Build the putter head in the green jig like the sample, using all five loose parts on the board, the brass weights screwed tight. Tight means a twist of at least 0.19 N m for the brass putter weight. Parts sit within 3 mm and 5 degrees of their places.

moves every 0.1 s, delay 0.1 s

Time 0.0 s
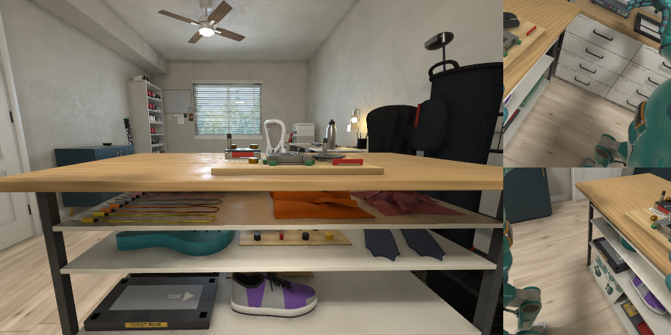C509 R577464268415538537538494592126t500425646i512574647m488574647e634505207 L444441290588546513528473408126t500575645i512426647m488426647e366482266

hold
B504501500
B514505500
B526510500
B539514500
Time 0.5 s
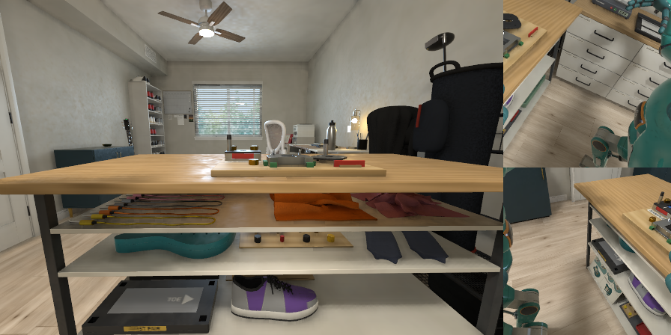C509 R577464269415538538538493592126t500425646i512574647m488574647e634506208 L444441291588546513528474408126t500575645i512426647m488426647e366482266

B549517500
B555519500
B556520500
B555520500
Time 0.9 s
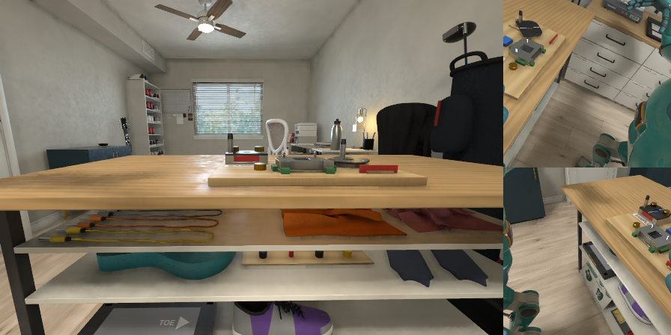C510 R579460272416538538539494592126t500425646i512574647m488574647e636502208 L446438296588546512527473407126t500575645i512426647m488426647e368478269

B550518500
B543515500
B532511500
B520507500
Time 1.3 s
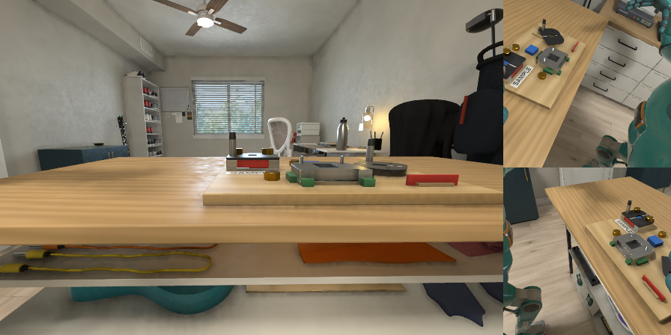C509 R575465270416538538539494592126t500425646i512574647m488574647e632507207 L442443294588546512527473408126t500575645i512426647m488426647e364483267

hold
hold
hold
hold
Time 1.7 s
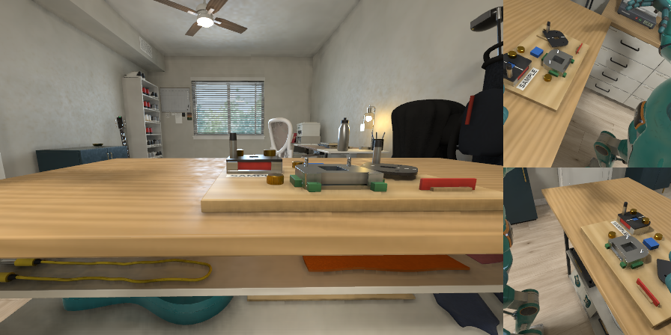C510 R577465267416538538538493592126t500425646i512574647m488574647e633507207 L444442291588546512527473407126t500575645i512426647m488426647e366483267

hold
hold
hold
R498502503499501501500
R496505508497501502500
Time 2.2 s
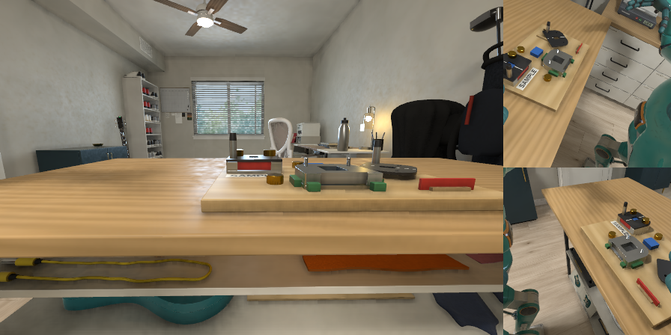C510 R577465268416538538539494592126t500425646i512574647m488574647e633507207 L444442291588546512527473408126t500575645i512426647m488426647e366483267

R492509513494502504500
R489512518492504505500t500504500i500496500m500496500
R485516525490505506500t500512500i500488500m500488500
R482520531488506508500
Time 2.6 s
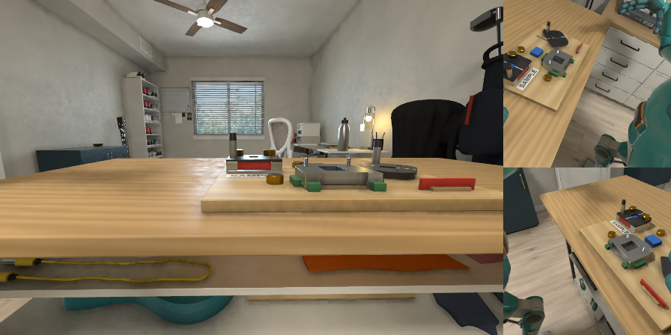C510 R574468273415536538542503591126t500426646i512573647m488573647e633507207 L444442291588546512527473408126t500575645i512426647m488426647e366483267

R479523536486507510500t500510499i500490499m500490499
R477525538484507511500t500507499i500489499m500489499
R476526540484507511500t500506500i500489500m500489500e504490513
R476526541484508511500t500506500i500488500m500488500e504489518
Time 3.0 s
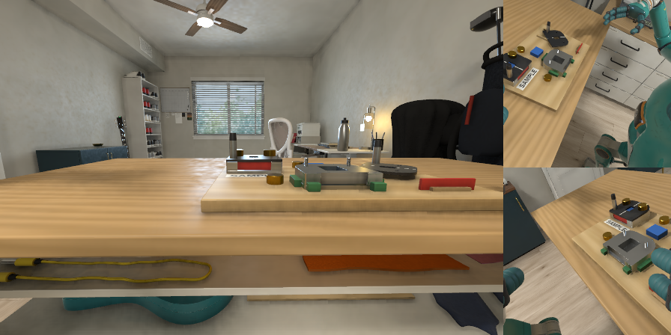C510 R563479290413532538548532582097t500441645i512555646m488555646e634504212 L444442291588546512527473408126t500575645i512426647m488426647e366483267

R477525540483508509500t500506500i500487500m500487500e503489524
R477523538483507507500t500508500i500488500m500488500
R478521536483507502500t500508500i500488500m500488500
R479519535482508497500t500509500i500494500m500494500
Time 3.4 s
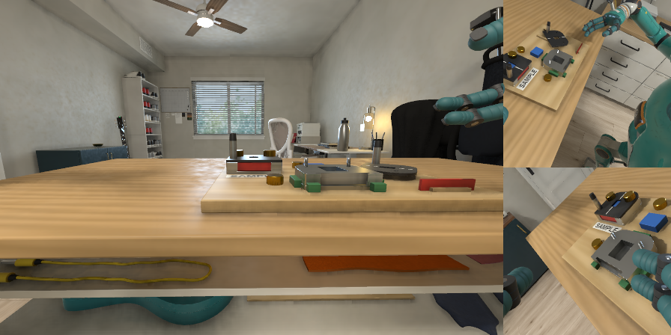C510 R553491307413531538550557565075t500449645i512541646m488541646e635499225 L444442291588546512527473408126t500575645i512426647m488426647e366483267

R481515532481508492500t500509500i500495500m500495500e498472545
R483512529481507487500t500509500i500496500m500496500e492476551
R484509527482507482500t500511500i500496500m500496500e486476556
R485507525483507479500t500506499i500494499m500494499
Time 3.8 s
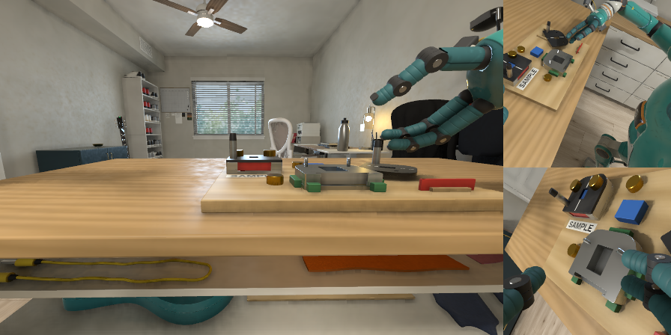C510 R546497319421550536561565545060t500458646i512535647m488535647e634491240 L444442291588546512527473408126t500575645i512426647m488426647e366483267

R485507524483508477500t500504500i500499500m500499500
R484507524482508476500t500506499i500495499m500495499
R483507525482509475500t500502500i500501500m500501500
R482508525483509475500
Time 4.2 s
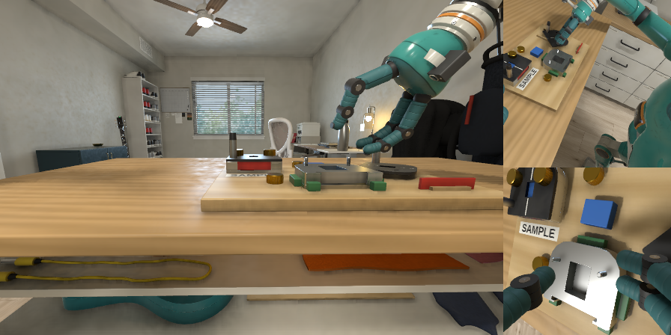C510 R540501330446581525584549522048t500466645i512531646m488531646e622480267 L444442291588546512527473408126t500575645i512426647m488426647e366483267

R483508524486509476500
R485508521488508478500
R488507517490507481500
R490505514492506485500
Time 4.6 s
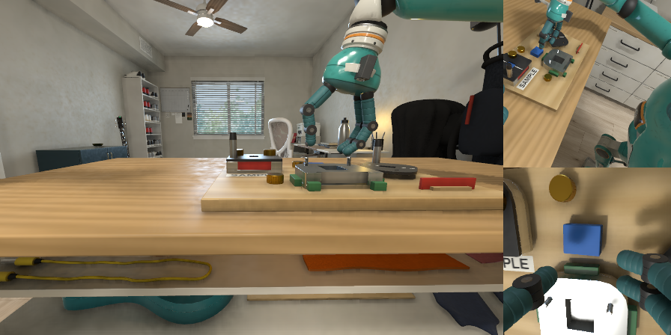C510 R534505340481598509598519501048t500467645i512532646m488532646e599470287 L444442291588546512527473408126t500575645i512426647m488426647e366483267

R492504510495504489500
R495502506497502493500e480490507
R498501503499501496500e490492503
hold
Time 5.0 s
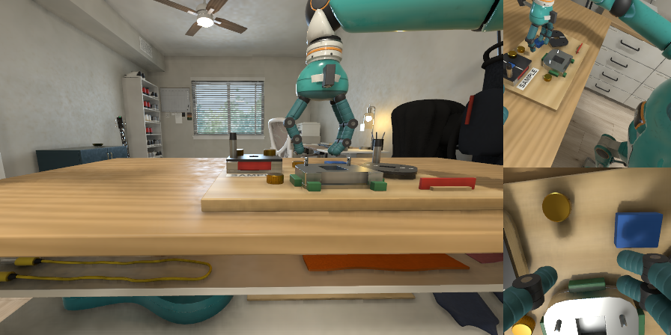C510 R531507344499600500600501494048t500467645i512532646m488532646e584466294 L444442291588546512527473408126t500575645i512426647m488426647e366483267

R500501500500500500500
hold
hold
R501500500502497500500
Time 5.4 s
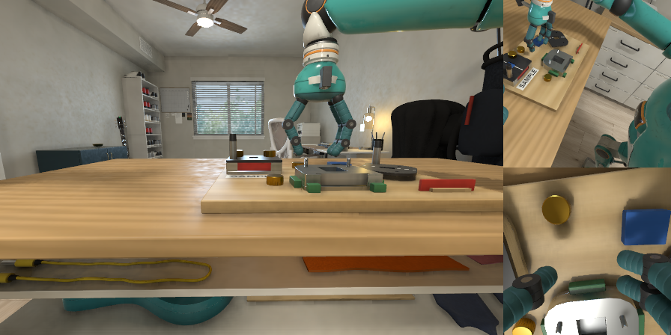C510 R531508345500600500600500494048t500467645i512532646m488532646e583465294 L444443291588546512527473408126t500575645i512426647m488426647e366483267

R502499500504493501500t500502501i500498501m500498501
R505499501506486501500t500504500i500497500m500497500
R508499503508479500500t500501500i500499500m500499500
R511499504507471499500t500506499i500496499m500496499
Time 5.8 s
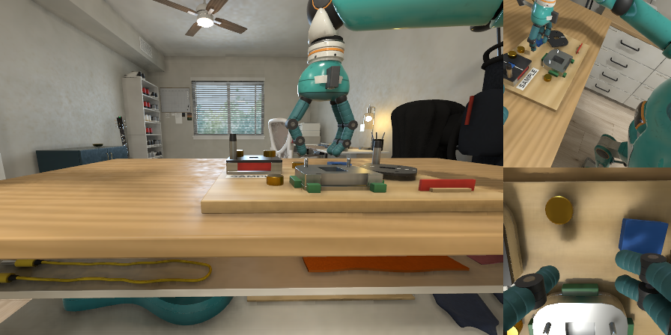C510 R532508345499600507600500509044t500469645i512530646m488530646e586466293 L444443291588546512527473408126t500575645i512426647m488426647e366483267

R512499505506465497500t500513497i500490498m500490498
R513499505504463496500t500501500i500499500m500499500
R513499506502463495500t500496501i500502501m500502501
R513500506500462495500
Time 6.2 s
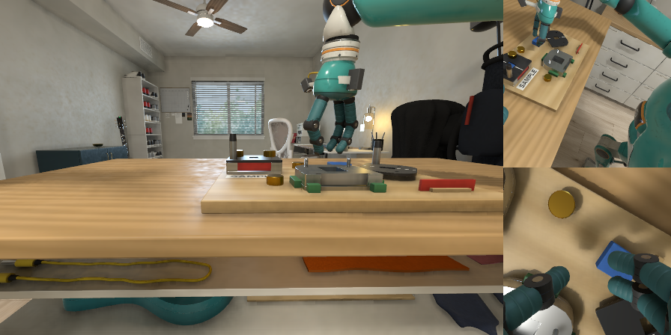C510 R538507347498599514582494557033t500475644i512526646m488526646e592466290 L444443291588546512527473408126t500575645i512426647m488426647e366483267

R514500506500462495500
R513501505498463495500
R512501505495465495500
R509502505493471496500
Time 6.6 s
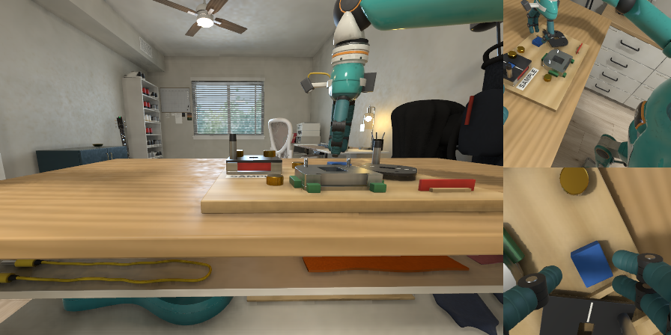C510 R543507350498599511538490592041t500471645i512528647m488528647e594465289 L444443291588546512527473408126t500575645i512426647m488426647e366483267

R507504504493478497500
R505504502494486498500
R502503501496493499500
R501502501
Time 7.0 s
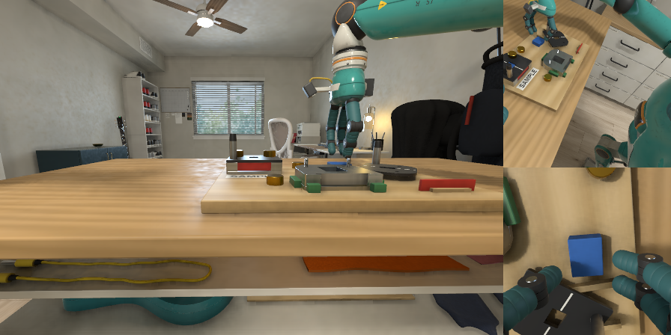C510 R546509351500600501510499599041t500471645i512528647m488528647e590465291 L444443291588546512527473408126t500575645i512426647m488426647e366483267

R500501501500499500500
hold
hold
R499502500
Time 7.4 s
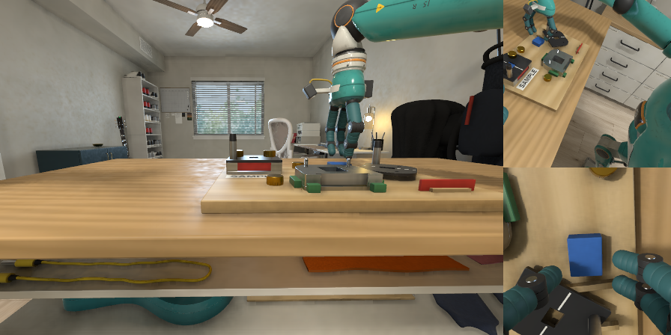C510 R546509351500600501508499600041t500471645i512528647m488528647e589465292 L444443291588546512527473408126t500575645i512426647m488426647e366483267

R499504500
R499507500
R500509500
R500510500
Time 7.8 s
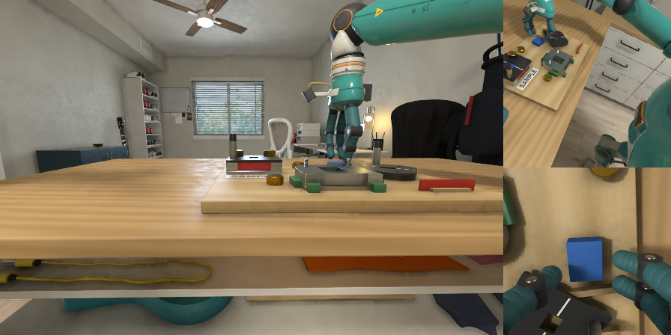C510 R546511351500600501509499600041t500471645i512528647m488528647e589466292 L444443291588546512527473408126t500575645i512426647m488426647e366483267

R500508500
R500506500
R500503500
hold
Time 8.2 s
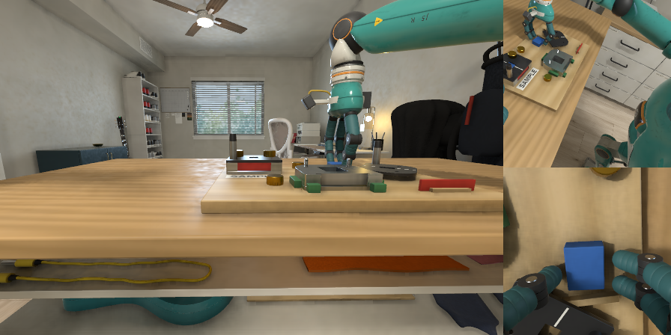C510 R546514351500600501509499600041t500471645i512528647m488528647e590467292 L444443291588546512527473408126t500575645i512426647m488426647e366483267

Rt500504500i500496500m500496500
Rt500505500i500495500m500495500
Ri500495500m500495500
Rt500505500i500495500m500495500
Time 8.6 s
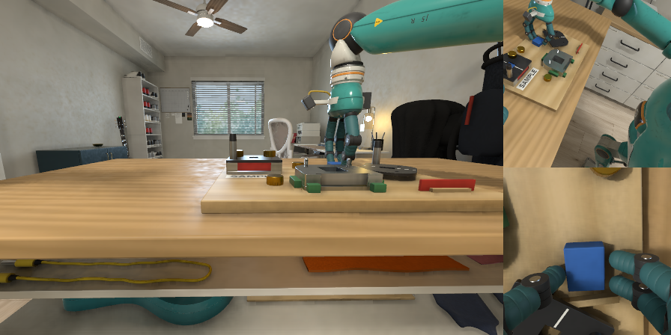C510 R546515351500600501509499600033t500474645i512525646m488525646e590468292 L444443291588546512527473408126t500575645i512426647m488426647e366483267

Rt500505500i500495500m500495500
Rt500505500i500495500m500495500
Rt500503499i500498499m500498499
Rt500507497i500495498m500495498
Rt500512495i500491497m500491497
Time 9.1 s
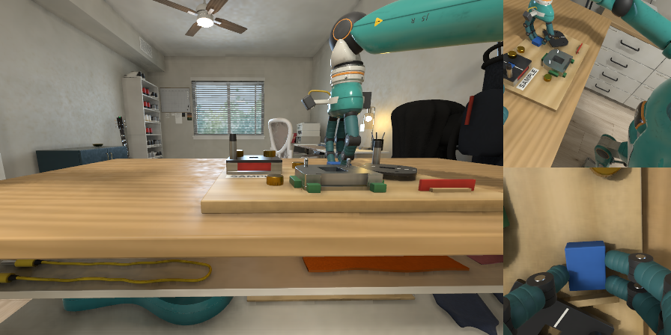C510 R546514351500600501509499600028t500477646i512522647m488522647e590468292 L444443291588546512527473408126t500575645i512426647m488426647e366483267

Rt500513495m500490497
Ri500490497m500490497
Rt500512496
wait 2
R500497499
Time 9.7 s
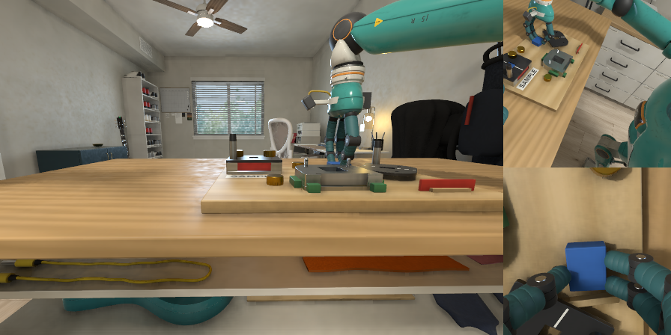C510 R546515351500600501509499600026t500478645i512521646m488522646e590468292 L444443291588546512527473408126t500575645i512426647m488426647e366483267

R499492499500501500500
R498485497500505500500
R496479494500510500500
R494477489500517500500
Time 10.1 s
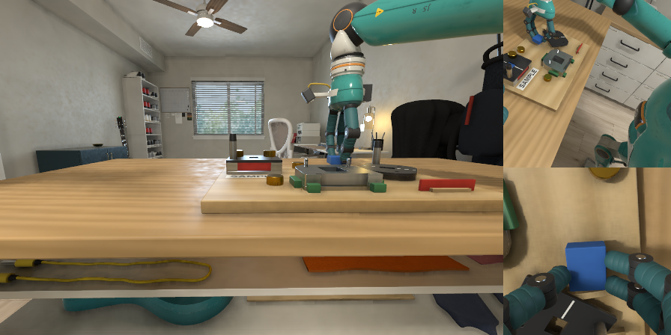C510 R545510350500600501514499599026t500478645i512521646m488522646e590466292 L444443291588546512527473408126t500575645i512426647m488426647e366483267

R491478484500523500500e504485497
R490485481500528500500e506481495
R489491479500531500500
R488495478500532500500
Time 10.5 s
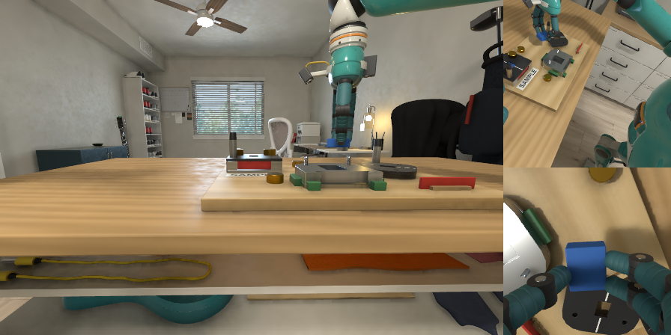C510 R541501343500600501548499588026t500478645i512521646m488522646e591459290 L444442291588546512527473407126t500575645i512426647m488426647e366483267

R487502477499533500500
R487500478500533501500
R488500478500533501500
R488500478500533500500
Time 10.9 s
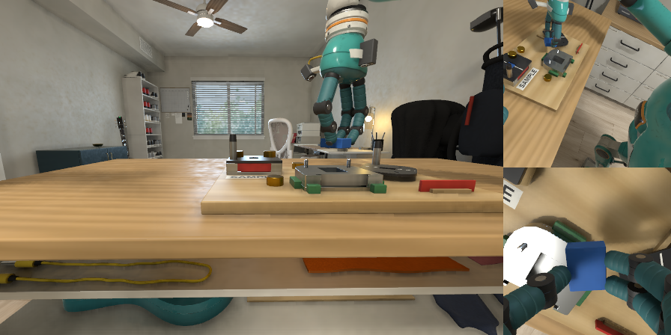C510 R536502333500600501584500554026t500478645i512521646m488522646e594458289 L444443291588546512527473408126t500575645i512426647m488426647e366484267

R487501479500532500500
R489504481500528500500
R492507484499523500500
R494510490499516501500
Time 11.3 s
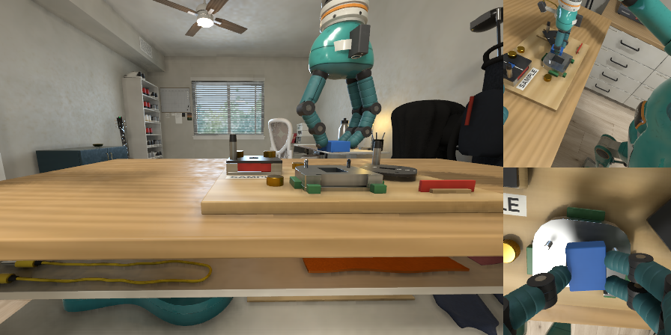C510 R531503324500600501599499513026t500478645i512521646m488522646e595458288 L444443291588546512527473408126t500575645i512426647m488426647e366484267

R496511494500510501500
R499509497500505500500
R500505499
R500503500
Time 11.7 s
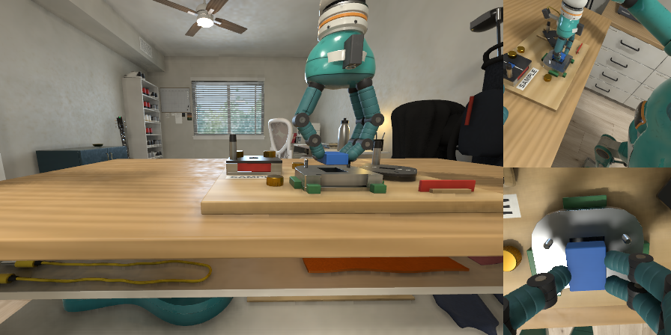C510 R530507322500600500600500499026t500478645i512521646m488522646e595459288 L444443291588546512527473408126t500575645i512426647m488426647e366484267

hold
hold
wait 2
R500502500
R501504500
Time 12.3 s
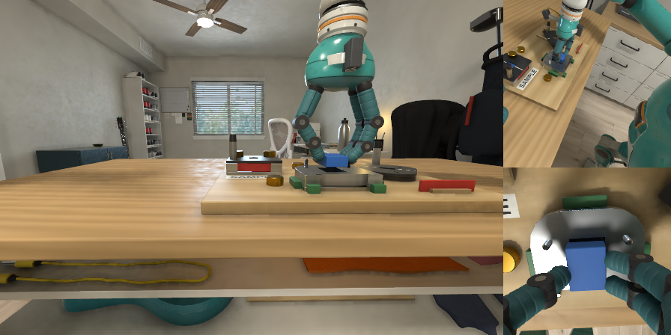C510 R530508322500600500600500500026t500478645i512521646m488522646e595460288 L444443291588546512527473408126t500575645i512426647m488426647e366484267

R501505500
R501504500e502499499
R500504500e500499500
R500503500
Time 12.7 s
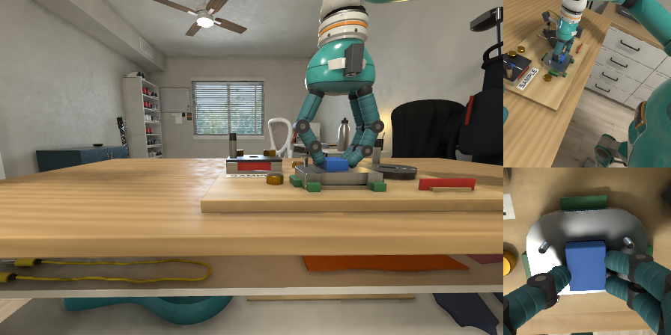C510 R530509322500600500600500500026t500478645i512521646m488522646e596460288 L444443291588546512527473408126t500575645i512426647m488426647e366483267

hold
hold
hold
Rt500506499i500495499m500495499
Rt500499500i500499500m500499500
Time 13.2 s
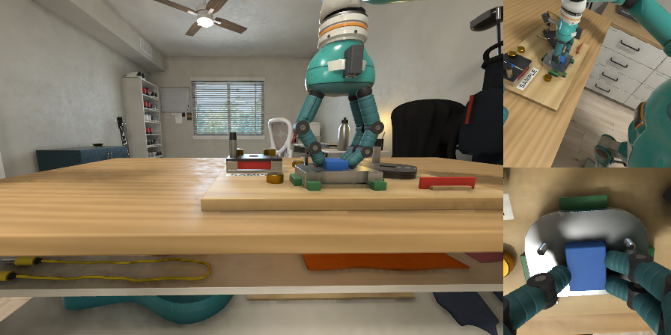C510 R530509322500600500600500500026t500478645i512521646m488522646e596460288 L444442291588546512527473408126t500575645i512426647m488426647e366483267

Rt500499500i500502500m500502500
Rt500498500i500503500m500503500
Rt500498500i500503500m500503500
hold
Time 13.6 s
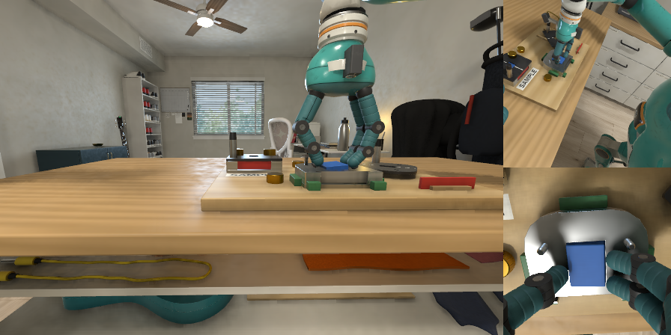C510 R530509322500600500600500500031t500476645i512524647m488524647e596460288 L444442291588546512527473408126t500575645i512426647m488426647e366483267

Rt500498500
Ri500501500m500501500
Rt500499500
Rt500499500
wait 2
R500497500
R500493500501500500500
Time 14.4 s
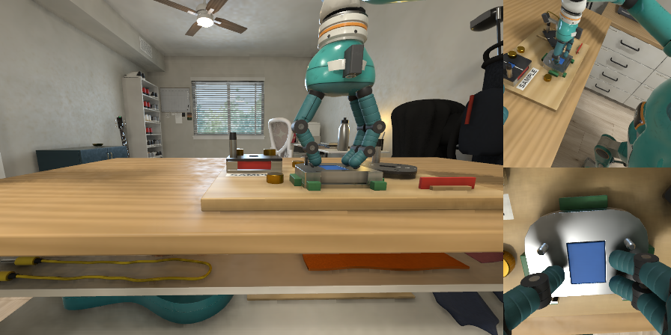C510 R530509322500600500600500500036t500473645i512526647m488526647e596460288 L444442291588546512527473408126t500575645i512426647m488426647e366483267

R501490499504501501500
R503489498508503503500
R506490497515507506500
R510493496521512508500t500504500i500496500m500496500
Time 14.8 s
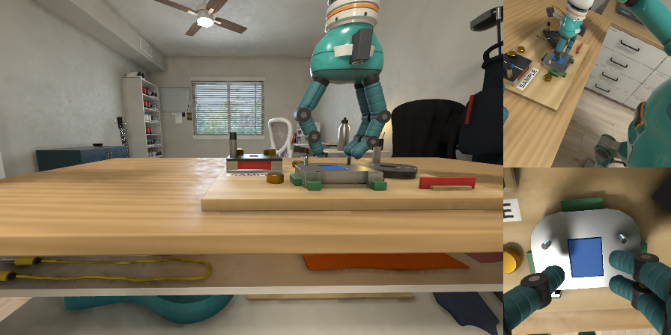C510 R531505321496599514600505495036t500473645i512526647m488526647e602457284 L444442291588546512527473408126t500575645i512426647m488426647e366483267

R515498494522518510500t500510500i500495500m500490500
R519502494520523512500t500505500i500495500m500495500
R523503494514528513500t500505500i500495500m500495500
R526503493507532514500t500504500i500495500m500496500
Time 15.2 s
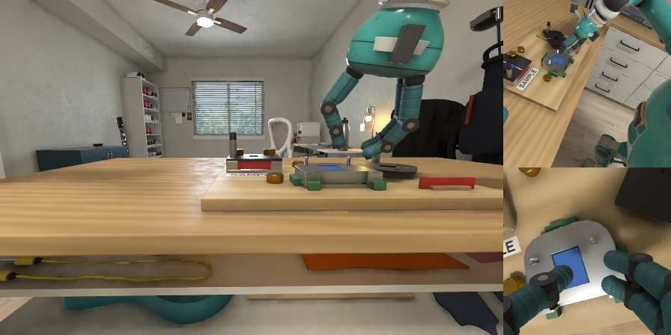C510 R539504320490589544590527466023t500480645i512520647m488519647e616459273 L444442291588546512527473408126t500575645i512426647m488426647e366483267

R528503493502534514500t500502499i500498499m500498499e519499477
R528504493498535514500t500509497i500494498m500493498
R528503493495535514500t500503499i500498499m500498499
R528503493492534512500t500507498i500495499m500495499
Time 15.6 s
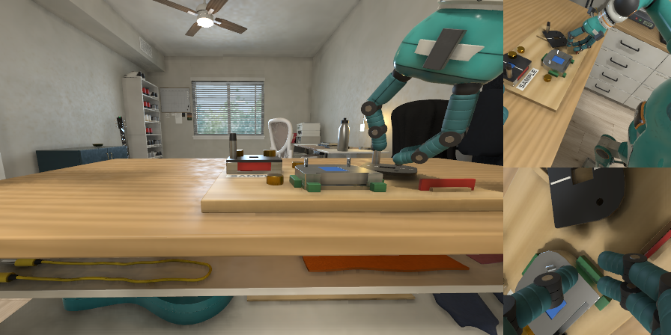C510 R551506316495588546554541427011t500487644i512515645m488514645e624460263 L444442291588546512527473408126t500575645i512426647m488426647e366483267

R525502495488532509500t500497502i500500501m500502501
R522502497482528507500t500500501i500499500m500499500
R517502499475522505500t500495502i500502501m500503501
R513502500471517503500t500497501m500502501
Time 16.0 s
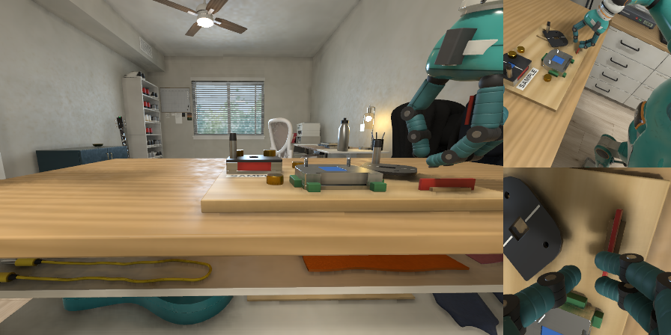C510 R560507314500596528517527405011t500486645i512514646m488514646e625460261 L444442291588546512527473408126t500575645i512426647m488426647e366483267

R508503500474511501500
R505504501479507500500e487501517 Le500500500
R503504501487504500500
R501504500494502500500
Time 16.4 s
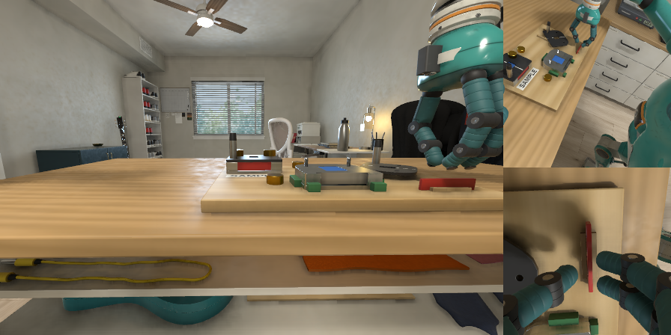C510 R564508314500600492501492400015t500484646i512515646m488515647e619460269 L444442291588546512527473408126t500575645i512426647m488426647e366483267

hold
hold
R500500500500500500500
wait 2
R500502500
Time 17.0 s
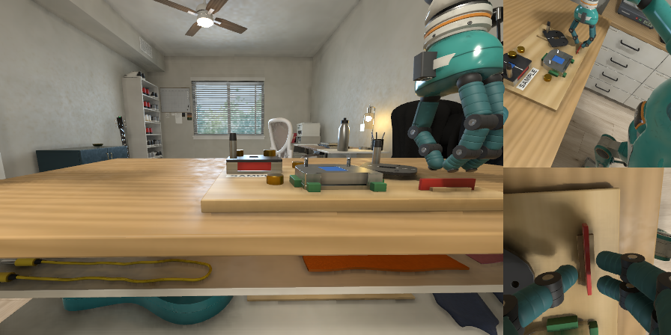C510 R564509314500599489500489401015t500484646i512515646m488515647e618461270 L444442291588546512527473408126t500575645i512426647m488426647e366483267

R500504499
R501507499
R501509499
R500509499
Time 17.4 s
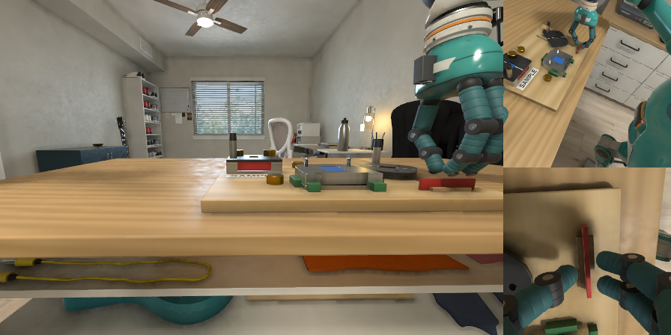C510 R564511313500599489500489401015t500484646i512515646m488515647e619462270 L444442291588546512527473408126t500575645i512426647m488426647e366483267

R500507500
R500505500
R500503500
hold
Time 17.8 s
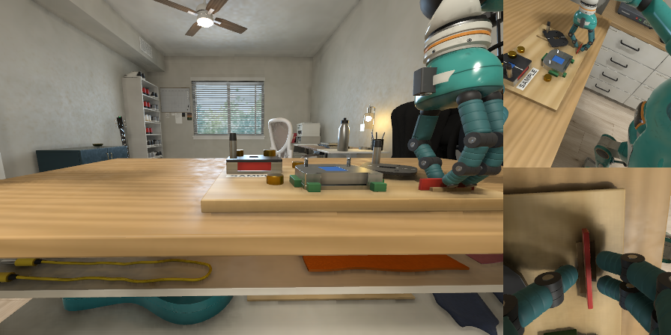C510 R564514313500599489500489401015t500484646i512515646m488515647e619463270 L444442291588546512527473408126t500575645i512426647m488426647e366483267

hold
Rt500505500i500496500m500495500
hold
Rt500505500i500496500m500494500
Rt500505500i500496500m500494500
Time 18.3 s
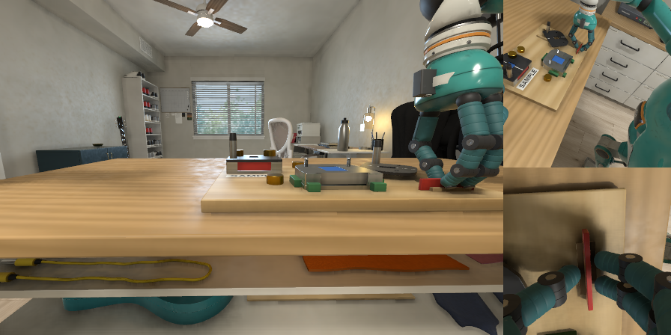C510 R564514313500599489500489401009t500487646i512513646m488512647e619463270 L444442291588546512527473408126t500575645i512426647m488426647e366483267

Rt500505500i500496500m500494500
Rt500505500i500496500m500497500
Rt500500499i500498500m500499499
Rt500506497i500496498m500493497
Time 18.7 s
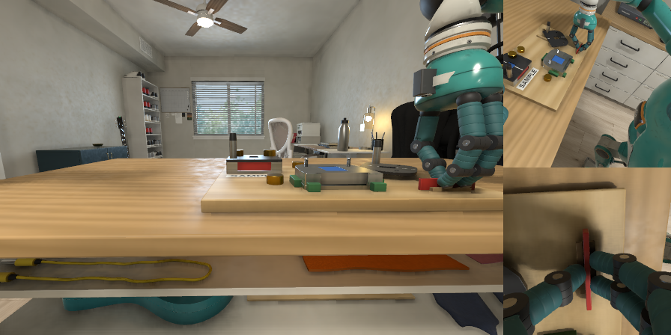C510 R564514313500599489500489401002t500491646i512510647m488509648e619463270 L444442291588546512527473408126t500575645i512426647m488426647e366483267

Rt500512494i500492496m500489495
Rt500516492i500489495m500486494
hold
Rt500514493m500486494
